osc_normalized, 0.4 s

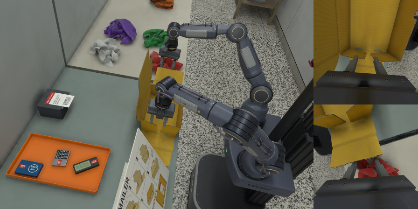R 577 -278 85, -1 14 -99, 99 -16 -3, 55. L 549 130 90, 3 0 -100, -100 -5 -3, 48. Base. Camera 515 831 958, 5 -68 -73, -97 -20 11

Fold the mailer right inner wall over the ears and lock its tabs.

[-0.061, 0.081, 0.126, 0.113, 0.052, -0.341, -0.01, -0.005, -0.003, -0.010, 0.000, 0.037, 0.000, 0.04, 0.000, 0.000, 0.000]
